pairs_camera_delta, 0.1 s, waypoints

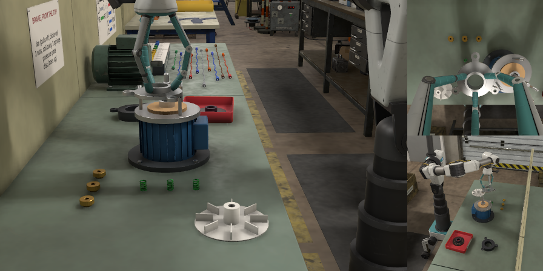R -94 -105 1083, 0 95 32, 49 -28 83, 48, tips 0 -30 198, 26 16 199, -26 15 199. Base. Camera 466, -1 -95 -32

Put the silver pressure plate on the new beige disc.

position x=+4 y=-50 z=+55 rotation rx=+0.4 ry=+0.5 rz=+0.0 grip=-15 thumb thumb_x=+0 thumb_y=+26 thumb_z=-8 index index_x=-34 index_y=-20 index_z=-14 middle middle_x=+36 middle_y=-21 middle_z=-15 | base forward=+0 left=+0 turn_left=+0.0
